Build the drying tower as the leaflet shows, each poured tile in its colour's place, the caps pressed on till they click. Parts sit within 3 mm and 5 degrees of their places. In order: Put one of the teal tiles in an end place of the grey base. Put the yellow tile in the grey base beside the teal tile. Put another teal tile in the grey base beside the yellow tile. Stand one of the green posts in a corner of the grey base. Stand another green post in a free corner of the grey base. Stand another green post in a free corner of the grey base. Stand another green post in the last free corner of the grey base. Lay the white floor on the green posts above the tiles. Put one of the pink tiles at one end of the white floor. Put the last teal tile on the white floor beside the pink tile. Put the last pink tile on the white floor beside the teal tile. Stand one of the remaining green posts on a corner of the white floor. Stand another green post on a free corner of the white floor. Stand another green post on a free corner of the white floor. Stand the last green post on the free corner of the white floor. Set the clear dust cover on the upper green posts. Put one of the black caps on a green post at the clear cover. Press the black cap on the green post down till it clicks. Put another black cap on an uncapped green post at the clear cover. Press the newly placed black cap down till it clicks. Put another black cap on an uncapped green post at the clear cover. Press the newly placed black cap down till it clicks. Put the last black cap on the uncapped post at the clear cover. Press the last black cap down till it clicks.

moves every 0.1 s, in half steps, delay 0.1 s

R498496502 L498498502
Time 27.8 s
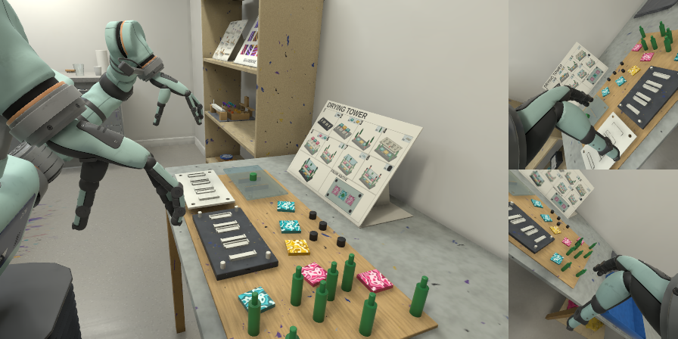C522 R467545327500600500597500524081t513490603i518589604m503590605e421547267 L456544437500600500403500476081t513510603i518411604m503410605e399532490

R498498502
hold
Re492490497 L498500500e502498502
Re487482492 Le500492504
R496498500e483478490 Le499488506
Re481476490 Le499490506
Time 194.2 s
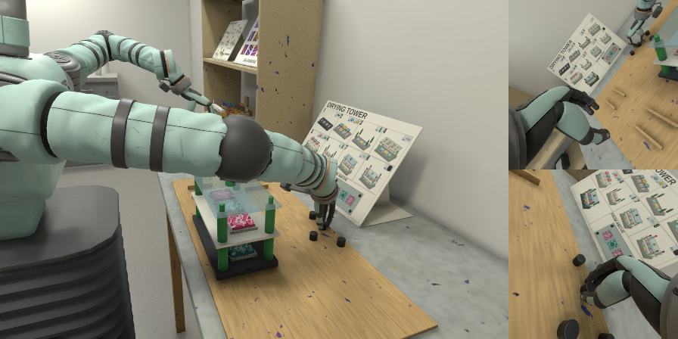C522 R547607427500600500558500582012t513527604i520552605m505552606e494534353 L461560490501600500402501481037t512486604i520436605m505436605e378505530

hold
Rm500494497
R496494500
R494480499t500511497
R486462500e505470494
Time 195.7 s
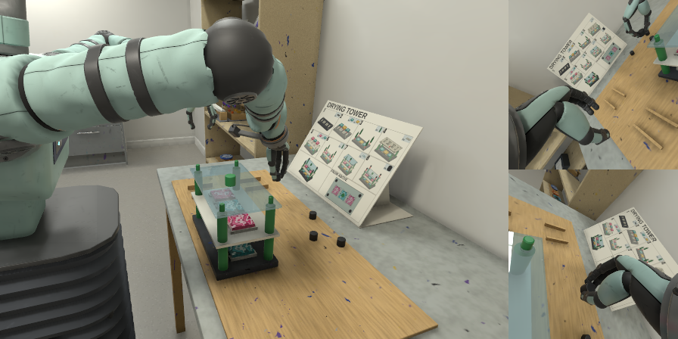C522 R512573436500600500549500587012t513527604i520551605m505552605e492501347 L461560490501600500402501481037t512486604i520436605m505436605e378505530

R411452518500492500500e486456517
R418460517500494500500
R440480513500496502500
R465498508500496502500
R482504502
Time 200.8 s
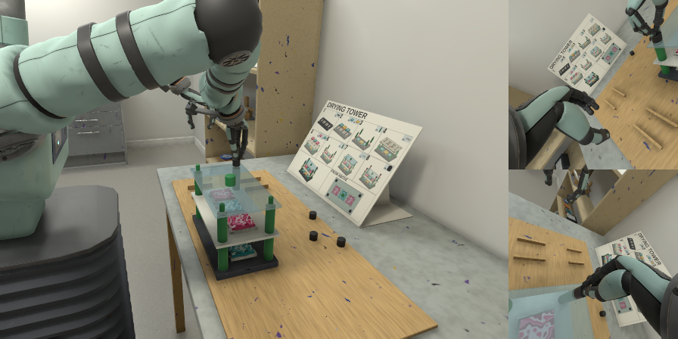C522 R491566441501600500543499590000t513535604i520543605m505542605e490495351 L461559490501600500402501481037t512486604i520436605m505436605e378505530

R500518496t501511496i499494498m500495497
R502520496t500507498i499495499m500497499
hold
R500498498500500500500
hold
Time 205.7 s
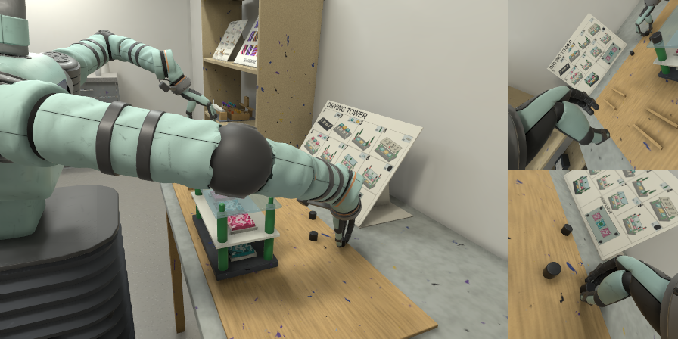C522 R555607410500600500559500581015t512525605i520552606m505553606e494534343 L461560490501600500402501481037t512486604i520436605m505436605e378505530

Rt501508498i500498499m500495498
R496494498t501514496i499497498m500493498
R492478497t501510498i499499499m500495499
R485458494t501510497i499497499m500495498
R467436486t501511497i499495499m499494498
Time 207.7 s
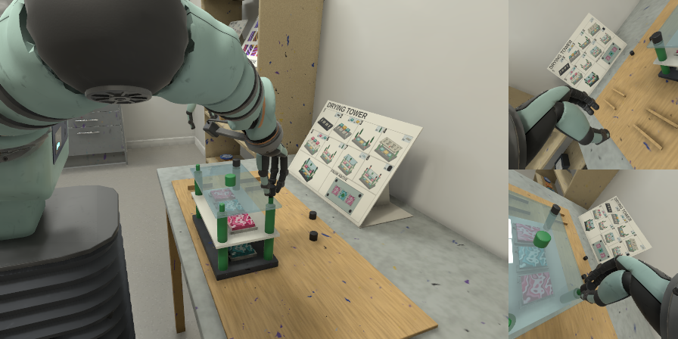C522 R510565391500600500558501581011t513528605i520552605m505552606e477498304 L461560490501600500402501481037t512486604i520436605m505436605e379505530

hold
hold
Rt500514495
hold
hold
R498498498500500498500
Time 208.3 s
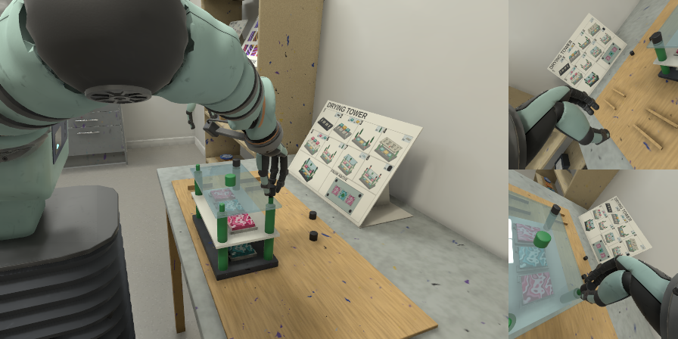C522 R510565391499600499558501581011t512528605i520552605m505552606e477498304 L461560490501600500402501481037t512486604i520436605m505436605e379505530

R498500498501500494500
R498502498501500494500
R498504498
R498508500
R498510500
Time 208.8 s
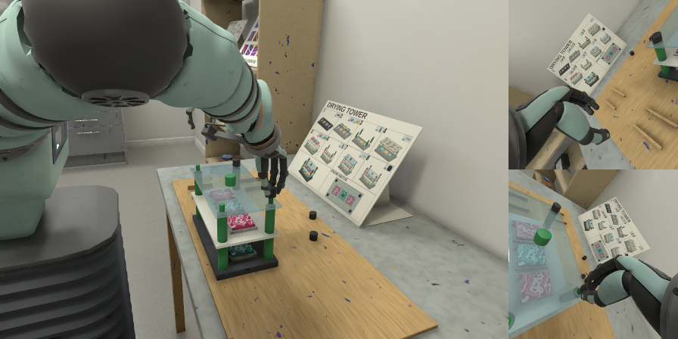C522 R510566390503600500558499581011t512528605i520552605m505552606e477499304 L461560490501600500402501481037t512486604i520436605m505436605e379505530

R498508498
R498508500
R498506500i498492497
hold
hold
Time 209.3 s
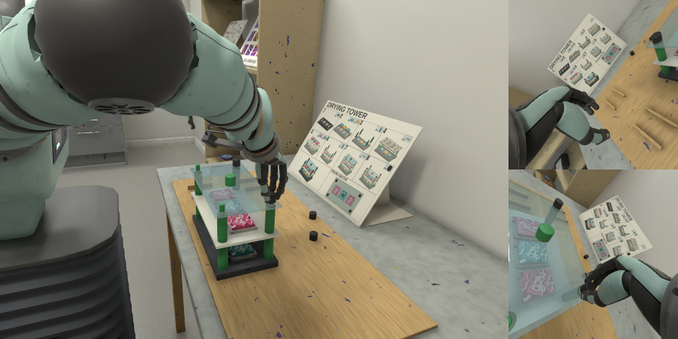C522 R510569390503600500558499581011t512528605i520552605m505552606e478500304 L461560490501600500402501481037t512486604i520436605m505436605e379505530

hold
Rt501507498i499496499m500496498
Rt501500500i501500500m500499500
R498496498t500499500i500501500m500501500
Rt500499500i500502500m500502500
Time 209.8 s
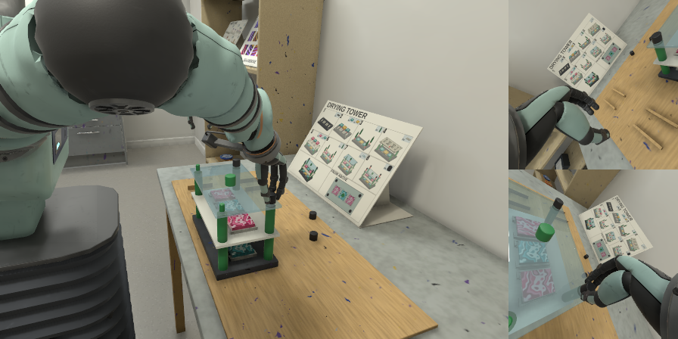C522 R510569390503600500558499581014t512526605i520552605m505553606e478500304 L461560490501600500402501481037t512486604i520436605m505436605e379505530

R498494500t500499500i499502500m500502500
R498490500t500498500i500503500m500503500
R498488500t500494500i500507500m500506500
R498488500t500495499i500505500m500504499
R498486500i500502500m500502499
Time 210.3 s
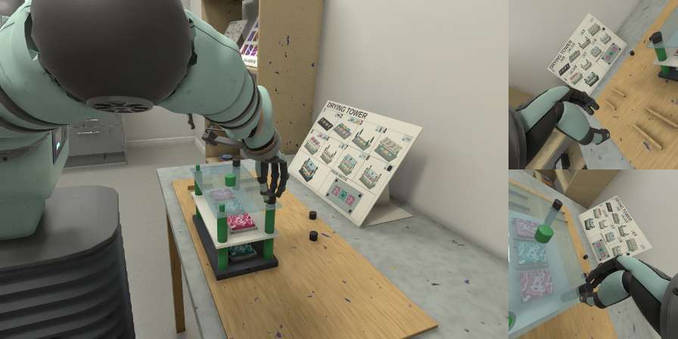C522 R510567390503600500558499581025t512522605i520559605m505559606e477499304 L461560490501600500402501481037t512486604i520436605m505436605e379505530

R498486498i500499500
R498486498t501505500i500496500m501496500
R498486500i500495500m501495500
R500488500500500502500i500495500m500495500
R502492502t500504500i500495500m500495500
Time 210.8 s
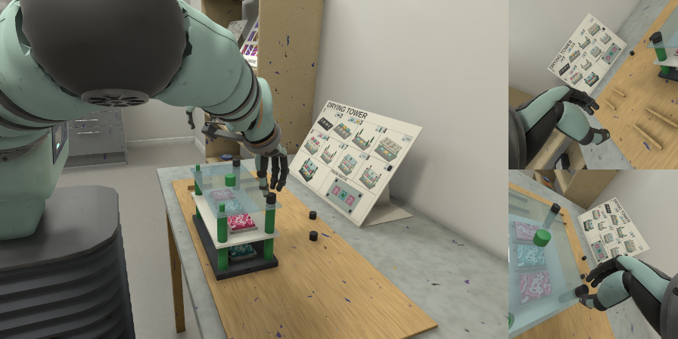C522 R510564390502600500558499581017t513525604i520555605m506554605e477498304 L461560490501600500402501481037t512486604i520436605m505436605e379505530

R502496502500500502500t500504500i500495500m500495500
R500500500t500504500i500495500m500495500
R500502500500500502500t500504500i500494500m500495500
R500504500t500504500i500494500m500495500
R498508500t500504500i500494500m500495500
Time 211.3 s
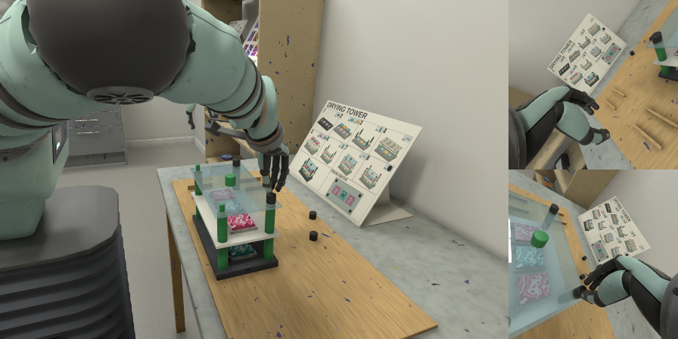C522 R511565391500600499558500581004t513530604i520547606m506547606e477498305 L461560490501600500402501481037t512486604i520436605m505436605e379505530

R498508500t500504500i500495500m500495500
R496510500t500501500i500498500m500499500
R498514498t500506498i499497498m500499499
R500516498t501507497i499497498
Ri499497498
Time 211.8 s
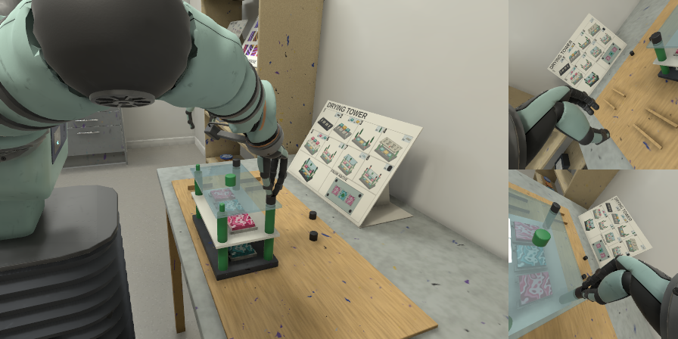C522 R511566391501600500558500581000t512531605i520543606m505542603e478499305 L461559490501600500402501481037t512486604i520436605m505436605e379505530

R500516498t502508497i499497498
R500518496t502510497i499497498m500499500
R500520496
R500498498t503512496i499496498
Rt503513496i499496498m500499500 L502498498
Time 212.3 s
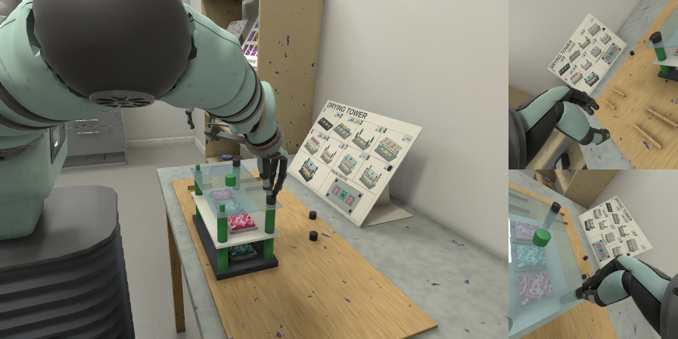C522 R510566391500600499558501581000t511531604i520542605m505541603e478499305 L461560490501600500402501481037t512486604i520436605m505436605e379505530

R502500498t503514495i498495497
Rt502506498i500501500m500501500
Rt502505499i500502500
hold
hold
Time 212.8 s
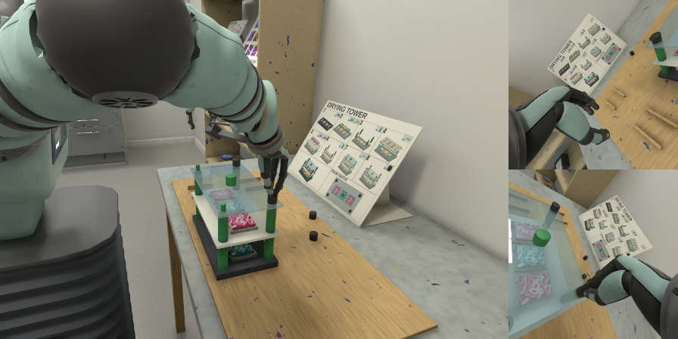C522 R511566391500600499558500581000t511533604i519539604m505542604e478499305 L461560490501600500402501481037t512486604i520436605m505436605e379505530

hold
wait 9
R498496498
R498488498
R502476502
R505470509502502500500t502506499i501500500m500498500
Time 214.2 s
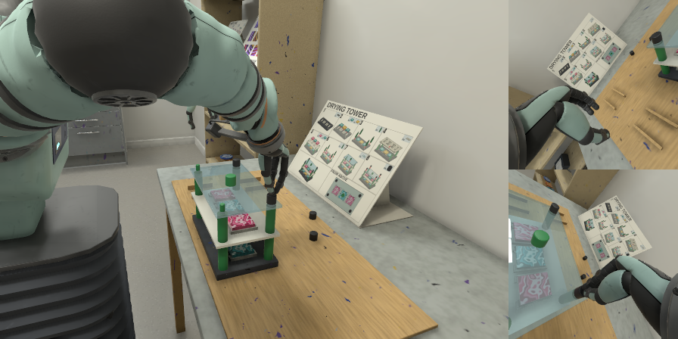C522 R511564391500600499558500581000t512534604i519539605m505543604e477498305 L462560490501600500402501481037t512486604i520436605m505436605e379505530

R517484530502504500500t502501500i502506502m500503501
R532506554500506500500t501491500i502514501m500512501
R544528569500508500500t501484501i502520502m501517501
R552544576500508498500t500484500i501519500m500515500
R551552578500508498500t500490500i499511499m500509500
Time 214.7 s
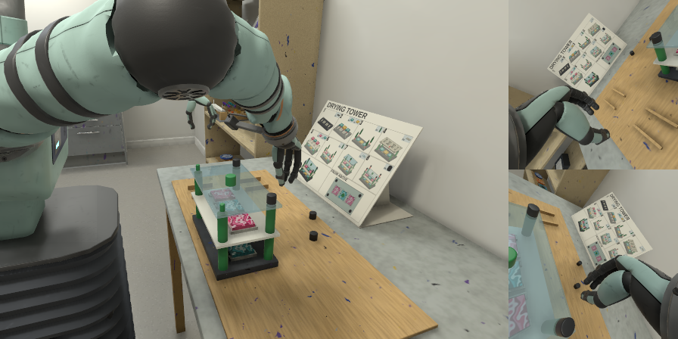C522 R521568406499600500563501578023t513522605i521557607m506557605e487501320 L462560490501600500402501481037t512486604i520436605m505436605e379505530

R548554576502508498500e538538591
R546558574502508498500e530542590
R546560572500508498500e524552591
R546564572500508498500e516558592
R544566569502508498500
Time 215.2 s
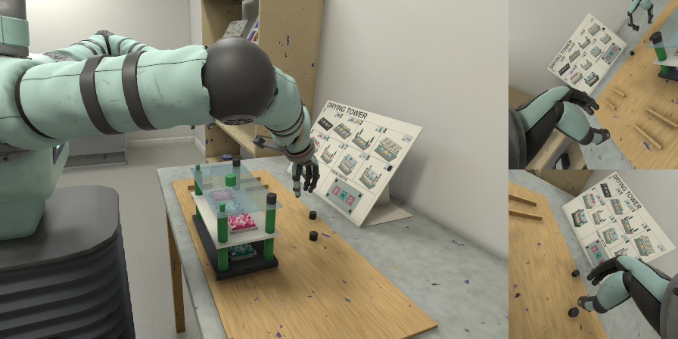C522 R535585427499600499568501573031t513518604i520561605m506561605e495513346 L461560490501600500402501481037t512486604i520436605m505436605e378505530

R543568565502506496500
R538564557502506496500
R524552537
R512538517500502498500
R504518504
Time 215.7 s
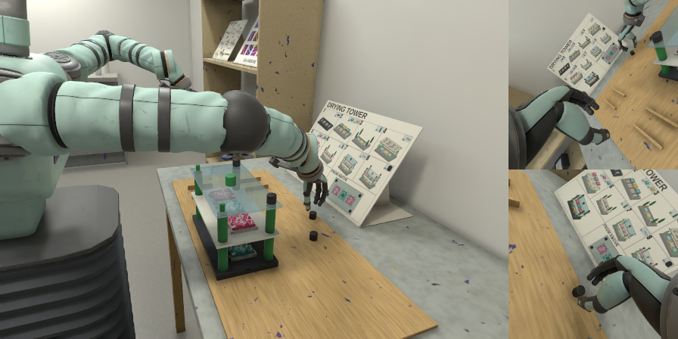C522 R543601441499600500572501570031t513518604i520561605m506561605e493529364 L461560490501600500402501481037t512486604i520436605m505436605e378505530

hold
hold
hold
hold
R500498498
R500498496
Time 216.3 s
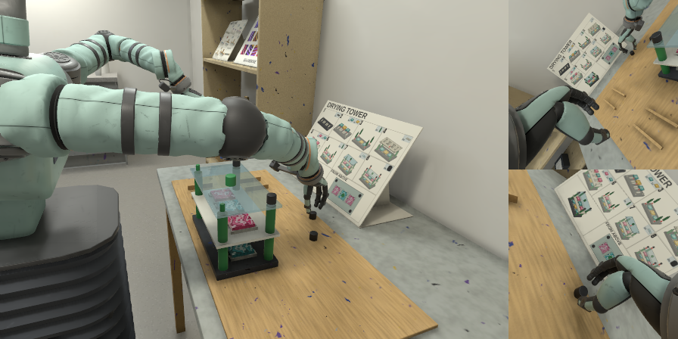C522 R544602441500600500572500570031t513518604i520561605m506561605e493530365 L461560490501600500402501481037t512486604i520436605m505436605e378505530

hold
hold
hold
R496512498
R494526499t500503500i500498500m500498500
R494522499t500505500i500495500m500495500
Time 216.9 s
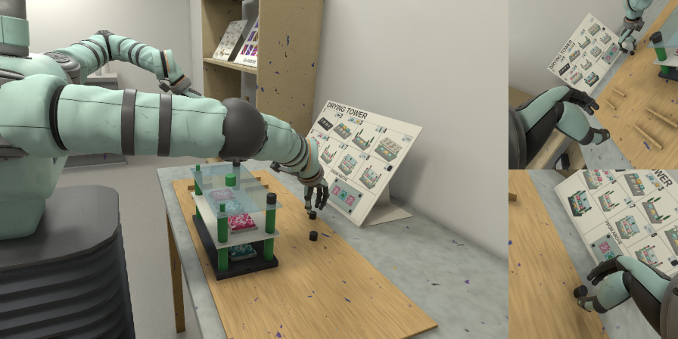C522 R543604441500600500572500570031t513518604i520561605m506561605e493532365 L461560490501600500402501481037t512486604i520436605m505436605e378505530

R496508498
Rt500504500i500495500m500495500
R498498496t500504500i500495500m500495500
Ri500495500m500495500
Rt500503500i500495500m500495500
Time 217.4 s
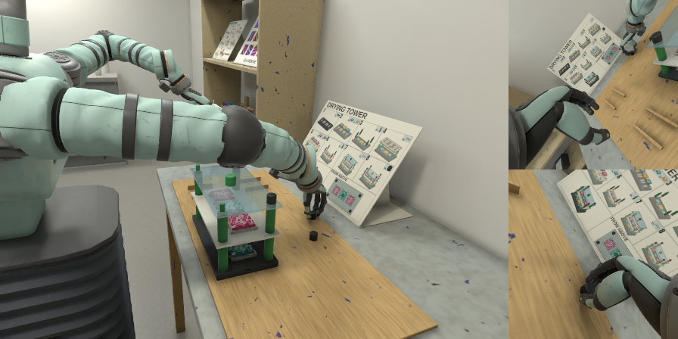C522 R543607441500600500572500570017t513524604i520554605m506554605e492533366 L461560490501600500402501481037t512486604i520436605m505436605e378505530

Rt500499500i500495500m500495500
Rt499500500i500499500m500499500
R496494498t500506499i500498499m499499499
R494478497t501513497i499497498m499497498
R490458497t502515496i499494498m499495498
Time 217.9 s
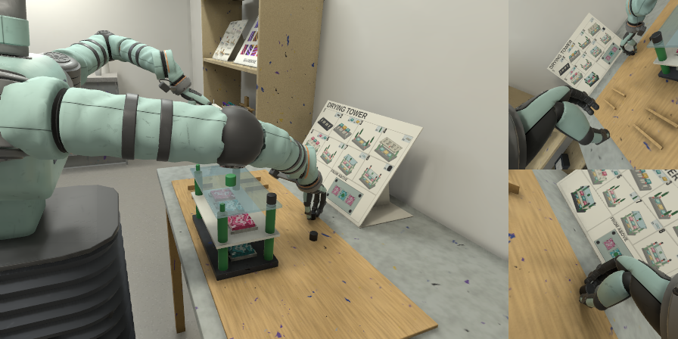C522 R543606441500600500572500570014t512524605i520551605m505551605e493532365 L461560490501600500402501481037t512486604i520436605m505436605e378505530

R478434496500498500500m500495498e508446481
R463416492500496500500i499492498m500494498
R445412490500492500500
R431414490500490500500
R421422489500490500500
